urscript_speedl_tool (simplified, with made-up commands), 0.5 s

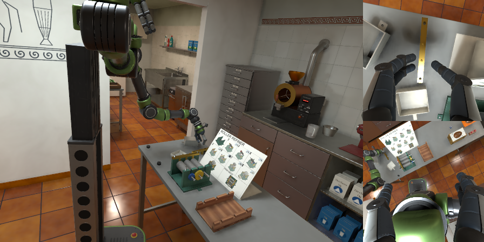R -122 -28 879, 43 90 7, 14 1 -99, 126, tips 0 -75 146, 12 74 147, -12 74 147. L 231 709 1525, 28 94 19, 56 0 -83, 31, tips 0 25 145, 12 -23 147, -12 -24 146. Base. Camera 1666, 4 34 94, 99 -10 0

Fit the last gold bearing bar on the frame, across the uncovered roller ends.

right: speedl(in_tool([-0.001, 0.000, 0.000, 0.00, 0.00, 0.00]), a=5)
right: rq_move(0)
right: set_thumb([0.000, 0.000, 0.000])
right: set_index([0.000, 0.000, 0.000])
right: set_middle([0.000, 0.000, 0.000])
left: speedl(in_tool([-0.001, 0.000, 0.014, 0.00, 0.00, 0.00]), a=5)
left: rq_move(192)
left: set_thumb([0.000, 0.000, 0.000])
left: set_index([0.000, 0.000, 0.000])
left: set_middle([0.000, 0.000, 0.000])
set_base([0.000, 0.000, 0.000])
